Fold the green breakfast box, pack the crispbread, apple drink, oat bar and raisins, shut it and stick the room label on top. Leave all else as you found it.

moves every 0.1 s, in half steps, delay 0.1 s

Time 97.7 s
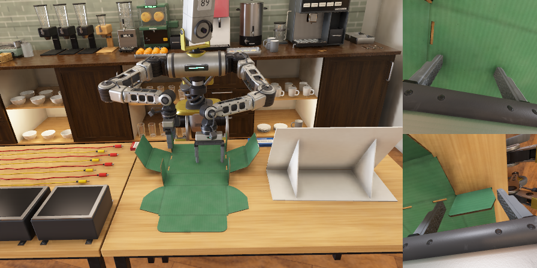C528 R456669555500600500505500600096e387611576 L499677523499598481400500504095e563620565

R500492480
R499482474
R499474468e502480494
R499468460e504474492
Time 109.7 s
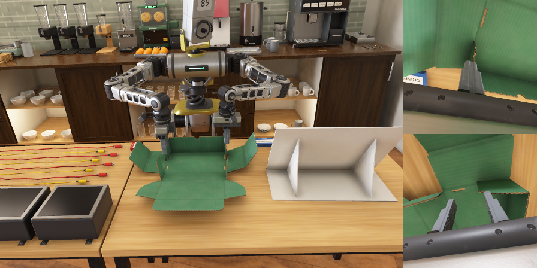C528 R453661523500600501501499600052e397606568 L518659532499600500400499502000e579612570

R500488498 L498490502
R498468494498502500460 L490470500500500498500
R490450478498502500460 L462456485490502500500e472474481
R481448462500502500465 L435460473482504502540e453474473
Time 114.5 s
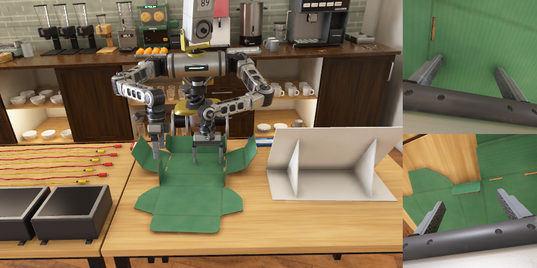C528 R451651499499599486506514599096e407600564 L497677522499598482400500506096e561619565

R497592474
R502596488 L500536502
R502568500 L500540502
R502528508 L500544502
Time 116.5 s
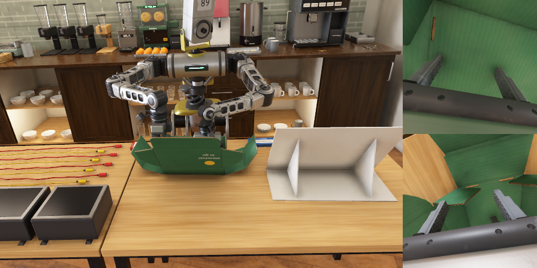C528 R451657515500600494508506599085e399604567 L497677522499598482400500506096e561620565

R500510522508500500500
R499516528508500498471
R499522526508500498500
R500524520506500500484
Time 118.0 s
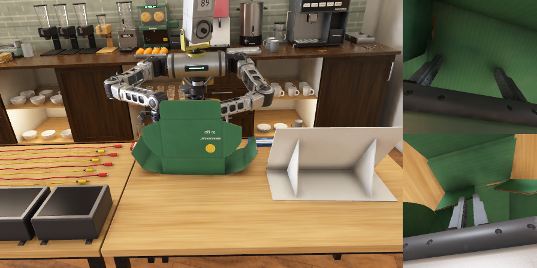C528 R451660522500600500508500600013e397605569 L497677522499598483400500506096e561620565

L500472500
R498514496 L498434494500502500500
L498410494500504500460
L506406502502504500460e508446492
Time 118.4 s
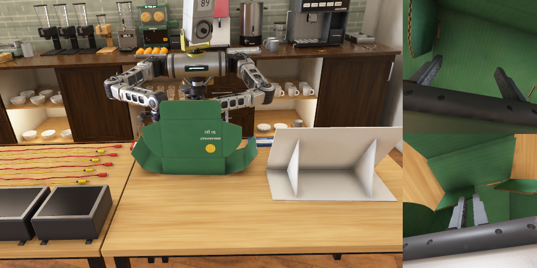C528 R451660521500600500508500600013e397605569 L497667521499598483400500507096e562617564

L518418516506502500460e520454498
L539444541510502500460
L557470565514500498460
L568484577516500498473
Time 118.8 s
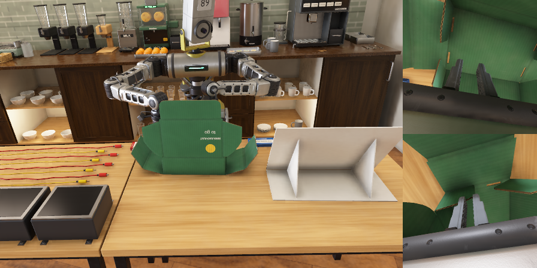C528 R451660521500600500508500600013e397605569 L503652528498599488400499509016e567608564

L568488581516500498500
L562492575516500498500
L551494561514500498500
L529500535
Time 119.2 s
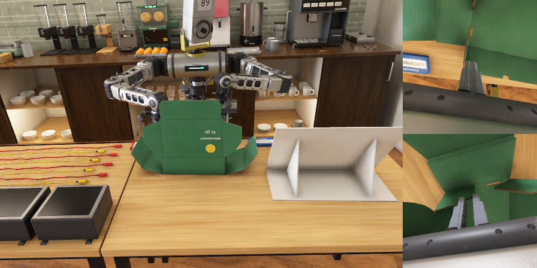C528 R451660521500600500508500600013e397605569 L517649544499600498400499509000e581608571

L510502510
hold
hold
hold
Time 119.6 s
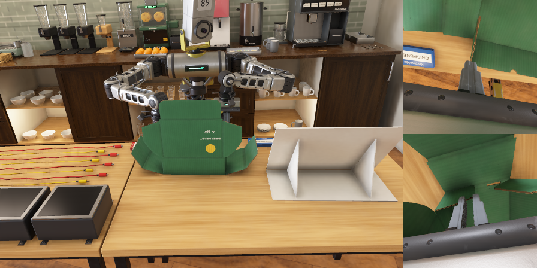C528 R451660521500600500508500600013e397605569 L519648547499600500400499509000e585608573

hold
L500502500
hold
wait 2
L500528510
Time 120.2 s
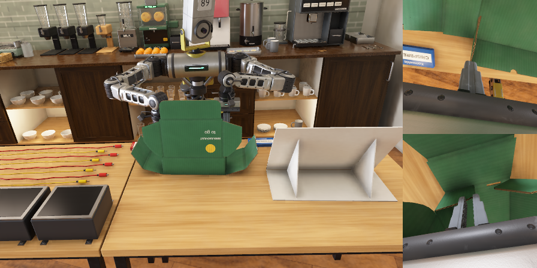C528 R451660521500600500508500600013e397605569 L519648548499600500400499509000e585608573

L498552520
L498550504
L496530480
L495512460e486496490
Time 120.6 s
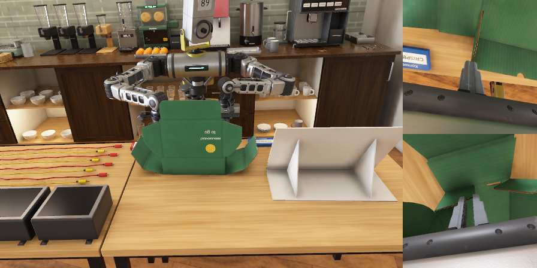C528 R451660521500600500508500600013e397605569 L519657549500600500400500509000e586612575

L495506448
L495510440
L495516442
L495524444
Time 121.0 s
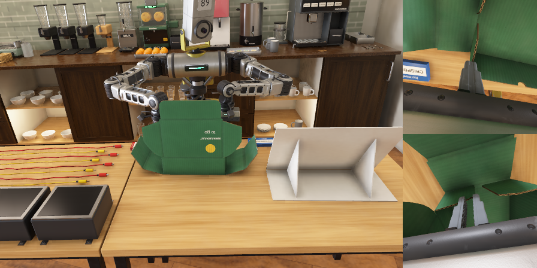C528 R451660521500600500508500600013e397605569 L518657538499600500400499509000e582611572

L497528450
L499520468
hold
hold
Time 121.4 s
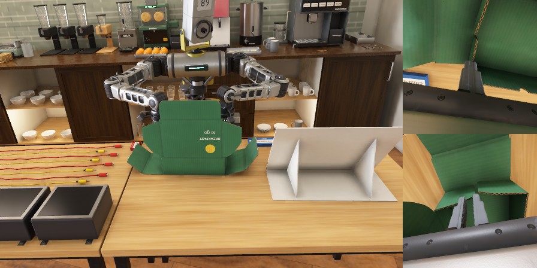C528 R451660521500600499508501600014e397605569 L517659531499600501400499509000e578612569

hold
R500512504502502500500
R500508510502504500521
R502508516
R500508512502502500522
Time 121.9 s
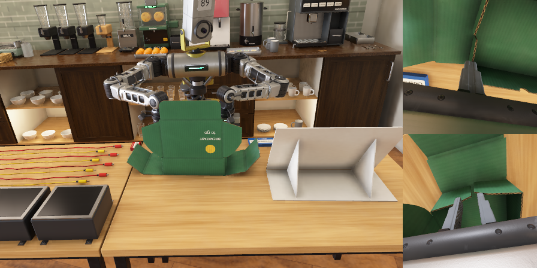C528 R452660523500600499510501600035e396605569 L517659530499600501400499509000e578612569

R500512510
R498518502
hold
hold
L502496498
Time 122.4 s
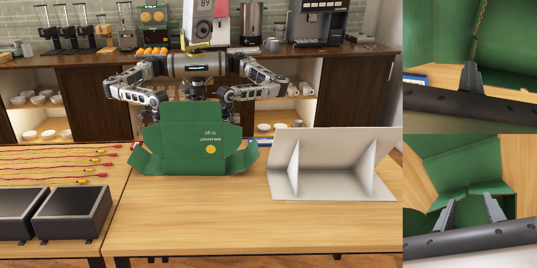C528 R452660524500600500510500600049e395605570 L517659530499600500400499509000e578612569

L504476496500498498520
L518450484494498500500
L539438473488500502500
L567450457480500502500
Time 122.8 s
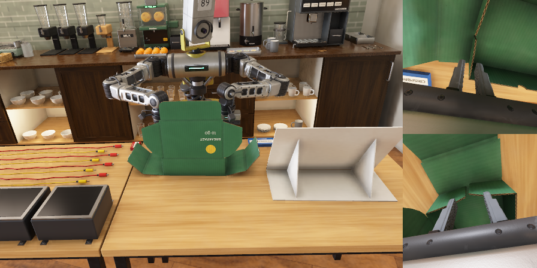C528 R452660524500600500510500599050e395605570 L520652528499600498400500508020e580608570

L587470448474500501500e559480537
L601488452474500501500
L605500462478500502500
L605512472482500502500
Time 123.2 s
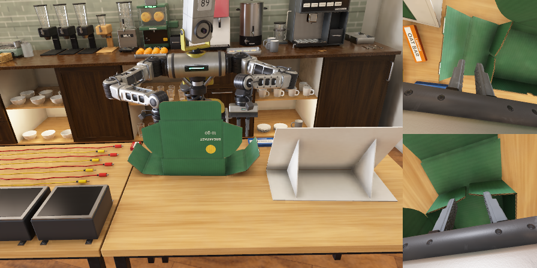C528 R452660524500600500510500599050e395605569 L539646519498598480400500508020e594606580

L598524478486500502500
L574550486490500500500
L544572491494500500500
L518582496
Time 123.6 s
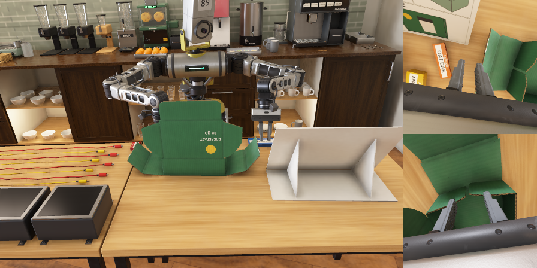C528 R452660524500600500510500599050e395605569 L557652515497596471400499508020e601608588

L500576500498498500514e500516504
L480548502e494512496
L466518501500500500536e488508488
L462500501
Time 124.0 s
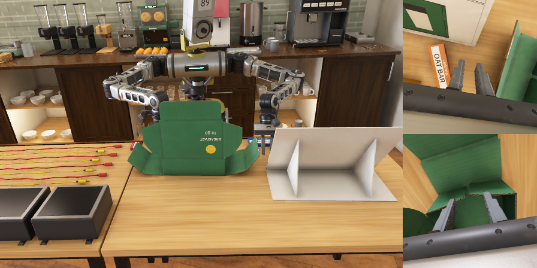C528 R452660524500600500510500599050e395605570 L557666515497595469400499508020e601612590

L466488501500500500540
L468478501500500500540
L470472501500500500536
L464468501
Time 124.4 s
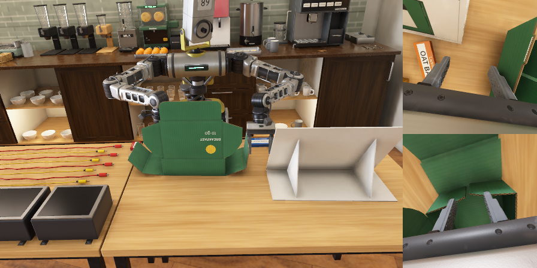C528 R452660524500600500510500600051e395605570 L549663515497595470400499508085e598612586

L456468503500500500506
L448472503
L440480503
L436490505
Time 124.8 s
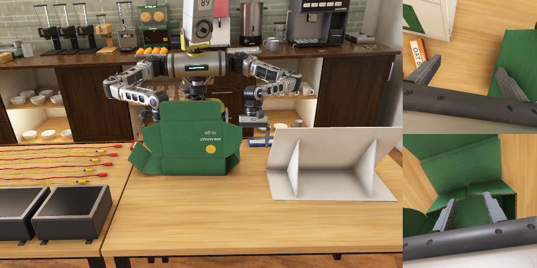C528 R452660524500600500510500599050e396605569 L540656516497595469400499507102e594610581

L432500505
L430512505e457502465
L432518505502502498497
L436522505
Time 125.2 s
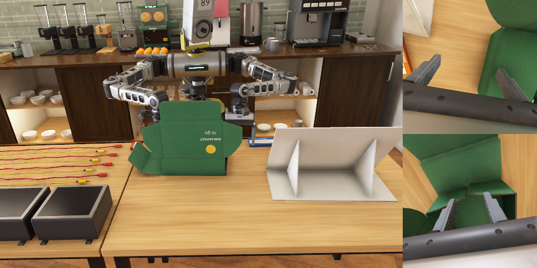C528 R452660524500600500510499599050e396605569 L526655517497595469400499507101e586611574

L438522505
L462518503
L486510502
hold
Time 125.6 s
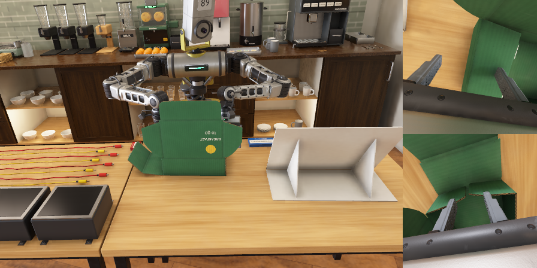C528 R452660524500600501510499599050e396605569 L516657518497595470400499508099e580613571

hold
L502504498
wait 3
L490514500500498498485
L480528500498498496460
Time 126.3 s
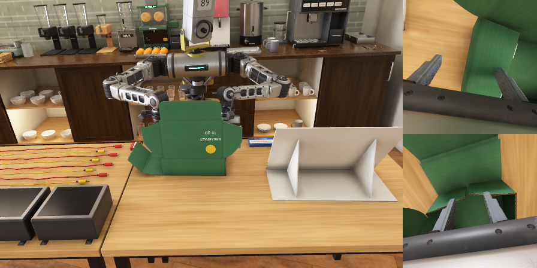C528 R452660524500600501510499599050e396605569 L516658518497595470400499508099e580613571

L478540500496498498463
L486546500494500500474
L500544500492500500500
L510542498490500500490
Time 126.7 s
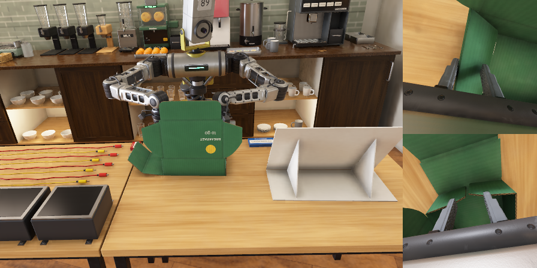C528 R452660524500600500510499599050e396605569 L512665519498594466400501507034e577617570

L516534496492500500500
R500518500 L516532498494500500484
L518526494496500500500
L510526492498500500494
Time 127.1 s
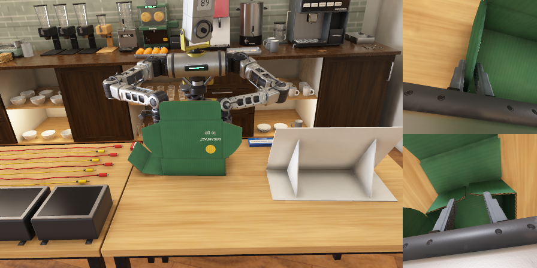C528 R452660524500600500510500599050e396605569 L515670518498592460400500507012e580619573

L508520492500500498489
L506520492
hold
L506520492
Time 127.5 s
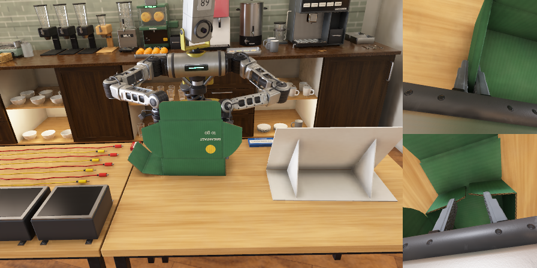C528 R452660524500600500510500599050e396605569 L515671518497591459400500507008e581620573

Le500500500
hold
hold
L506528492502500500507
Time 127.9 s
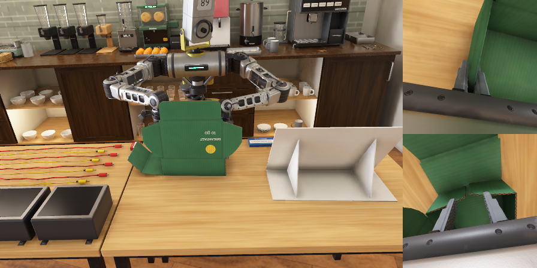C528 R452660524500600500510500599050e396605569 L515671518497591459400500507008e581619573

L506538492
L506540496
L506540498
L506544498
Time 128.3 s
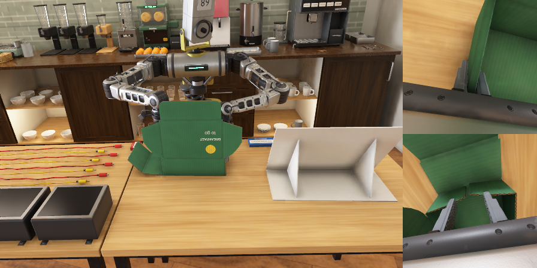C528 R452660525501600500510500599050e396605569 L515674517497591459400500507009e581620573

L506548498
L506552498
L506554498500500498507
hold
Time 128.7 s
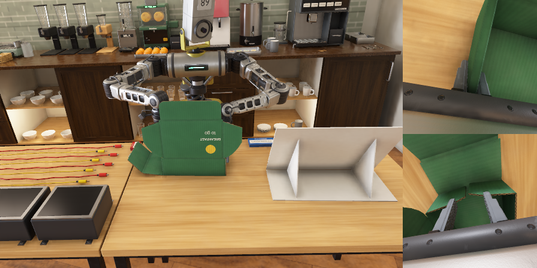C528 R452660525501600500510500599050e396605569 L515675517497592460400500507009e580621573

L506554496
hold
hold
hold
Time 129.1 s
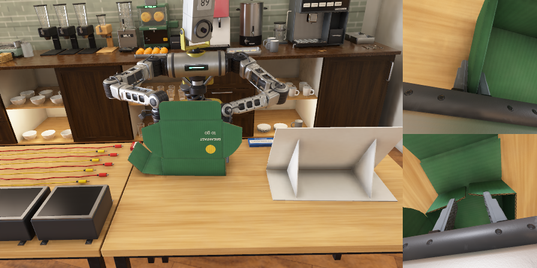C528 R452660525501600500510500599049e396605569 L515675518497592461400500507009e580621573

hold
hold
R498496498 L506532496496500500490
R496476498500496502471 L506516496
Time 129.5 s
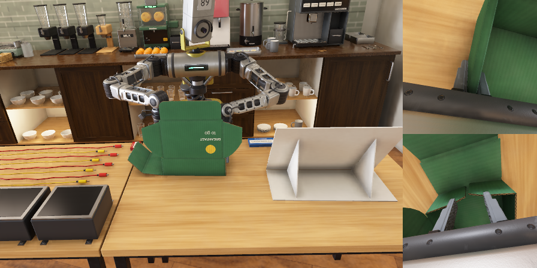C528 R452660525500600500510500599050e396605569 L515675518497592461400500507009e580621573

R488450498496480502500 L506512496
R476436499492460504500
R460452501488438508500
R450474503486420510500
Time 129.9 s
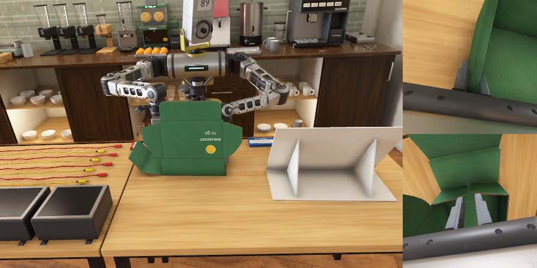C528 R449651525499600498495502600020e393601571 L515675518497592461400500507009e580621573

R446484503486410512500
R442486501486408512500e445486545
R432494503486410514500
R418502502486414516500
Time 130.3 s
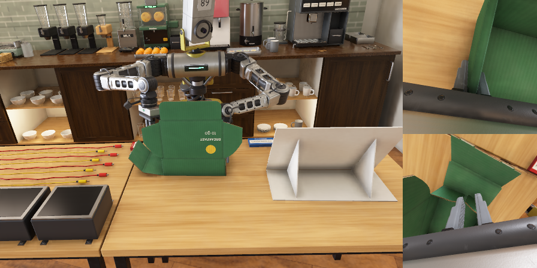C528 R435645526497598483430510571020e379598581 L515675518497592461400500507009e580621573

R402512500488418518500
R394522498490426520500
R414546498492444516500
R446570499494462512500
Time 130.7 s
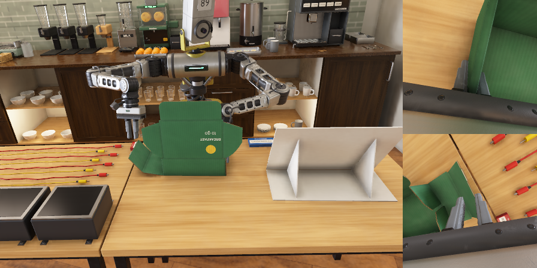C528 R417647526498596473403505525020e369599593 L515675518497592461400500507009e580621573

R476584499496480506500
R500580498498494502514
R520554496
R534522497500500500524
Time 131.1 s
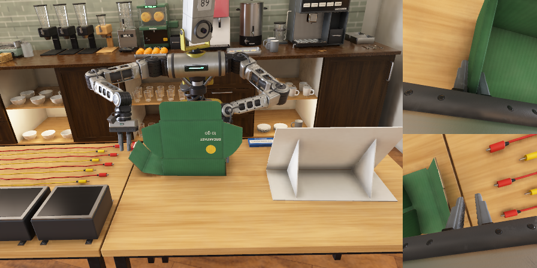C528 R410663526498595469400500507032e366604599 L515675518497592462400500507009e580621573

R538498497
R536488497502500500526
R532478495e515488476
R530472497500500500514 Le504498502
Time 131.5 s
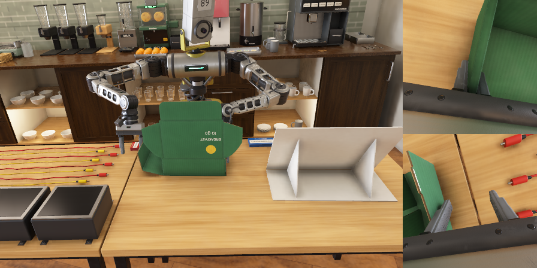C528 R418664525498595470400500507082e370604593 L515675518497592462400500507009e580621573

R534468497
R544468497500500500506
R552472495
R558478493500500500503
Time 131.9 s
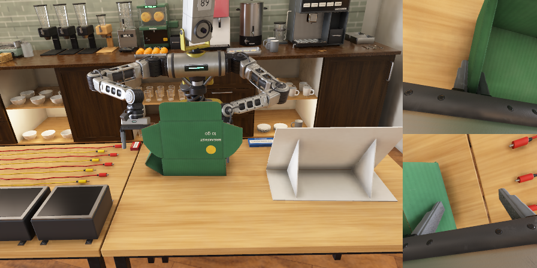C528 R426657525498595469400500507101e373602588 L515675518497592462400500507009e580620573

R564488493
R568496493
R568506493
R568514491502500500496
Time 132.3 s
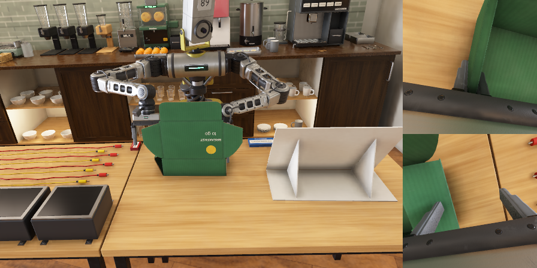C528 R439654524498595469400500507104e382602579 L516675518497592462400500507009e580620573

R566518493
R558518493
R536514497
hold
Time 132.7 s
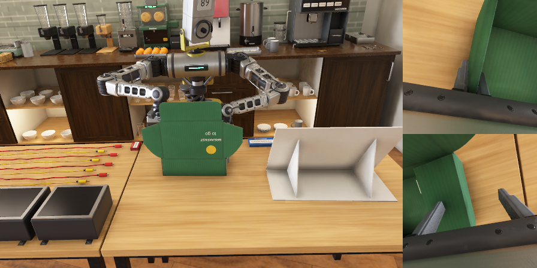C528 R452657523498595470400500508100e390603573 L516675518497592462400500507009e580620573

hold
hold
R512514498500500502484
R522528496498500502460
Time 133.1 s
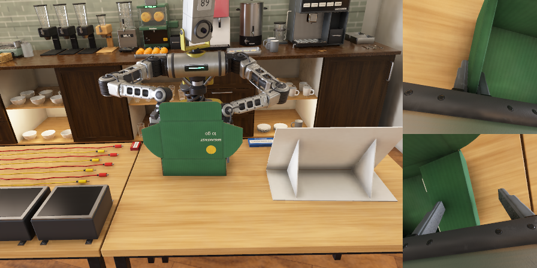C528 R453657523498595470400501508100e390603573 L516675518497592462400500507009e580620573

R520540496496500502460
R512546498494500500470
R502544500492498500500
R492544502492498502490
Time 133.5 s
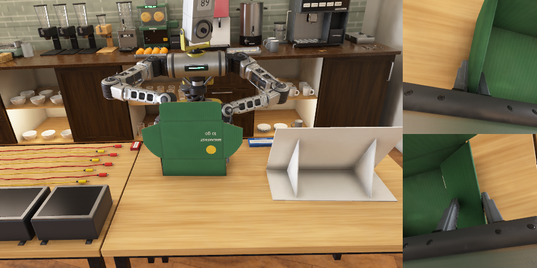C528 R456664522497594466400500508035e393606571 L516675518498592462400500507009e580620573

R484532500490500502500
R484530500492502502482 L500512496
R480528496
R492526494500500500494
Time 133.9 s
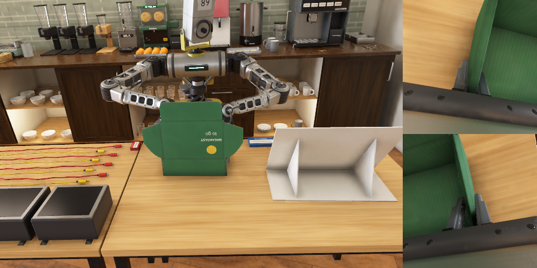C528 R454670523497591460400500508013e390609573 L516675518498592462400500507009e580620573

R492524494502500502494
R494524494502502502495
R494524494502502500500
hold
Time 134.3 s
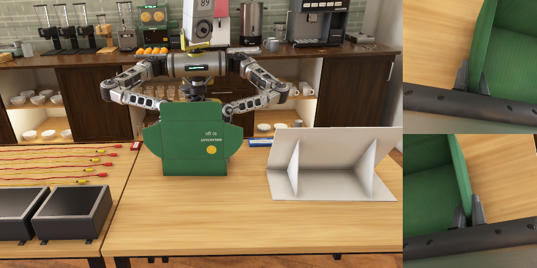C528 R454670522497591459400500507009e390610574 L516675518497592462400500507009e580620573

hold
hold
R494532494502502500507 L500514496494502500507
R494542494
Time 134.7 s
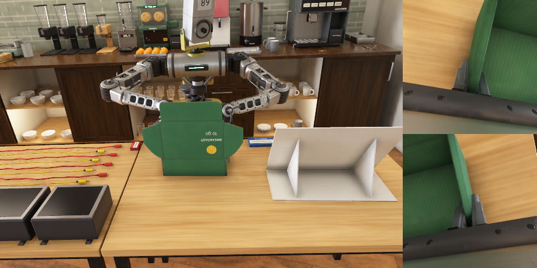C528 R454670522497591459400500507009e390610574 L516675518497592462400500507009e580620573

R494548494 L500518496
R494542496 L500524496
R496540498 L502532496
R496546498 L502538496
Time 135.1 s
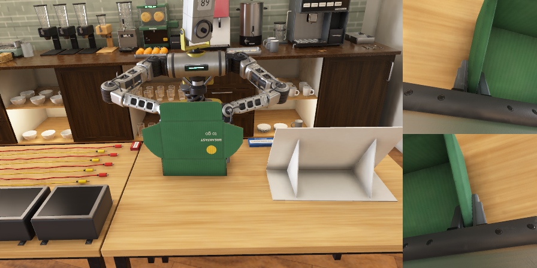C528 R453674522497591459400500507009e390612573 L516675518497592462400500507009e580620573

R496550498 L502546496
R494554498 L502550496
R494552496500500502507 L502552496
hold
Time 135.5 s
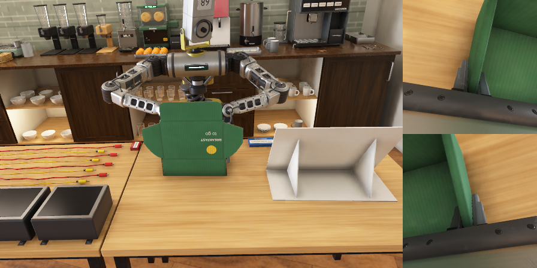C528 R453675522497592460400500507010e391612573 L516675517497592461400500507009e580621573

L502554498
hold
hold
hold
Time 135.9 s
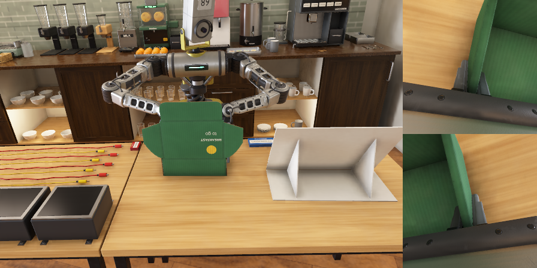C528 R453676522497592461400500507010e391612573 L516675517497592461400500507009e580621573

R496528494496500500490 L502530498496502498490
R498508494 L502510498496500498500
R500504492 L502504500496498500500
R500502488496496502500 L502504502496496500500
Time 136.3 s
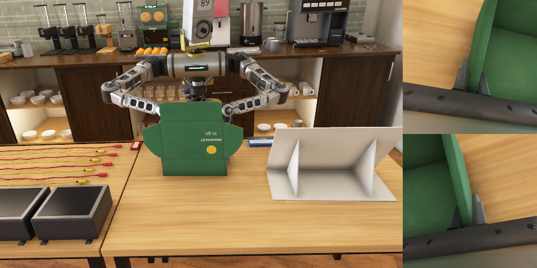C528 R453676522498592462400500507009e391612573 L516675517498592461400501507009e580621573

R498502486496494502500 L502504506496494500500
R498504486496492500500 L500504508496492500500
R496504490 L500506506
R496504494498500500535 L498506502498498500535
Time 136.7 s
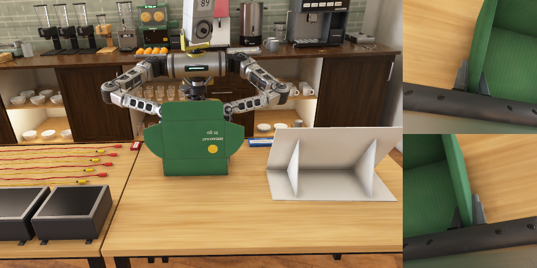C528 R454675520499592461400500502009e391612573 L516675519500592460400500502009e581621573

hold
R498502496 L498502500
R498496498 L500496500
R498490498 L500490500
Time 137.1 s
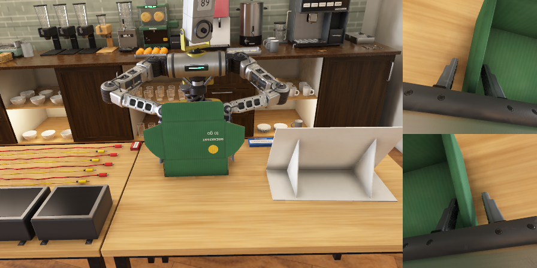C528 R454675520499592460400500502044e390611573 L516675519500592460400500501044e580621573

hold
R500496498 L500496498
hold
hold
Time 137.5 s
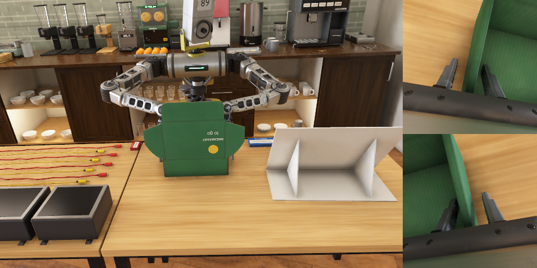C528 R453673520499592460400500502044e390611574 L516673519500592460400501501044e581621573

hold
hold
R500500502 L500500502
hold
hold
R500500500
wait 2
R500484500 L500480500
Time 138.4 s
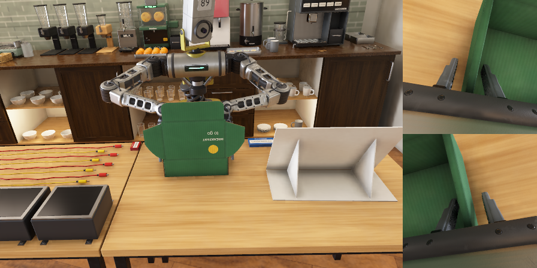C528 R453673520499592460400500502044e390611574 L516673519500591459400501501044e581621573

R500462500 L500456502
R500430502 L502424502500498500500e506462492
R496412506502504498500 L510408508502492502500e506454492
R482422518504520494500 L531426529508470508500e522466506
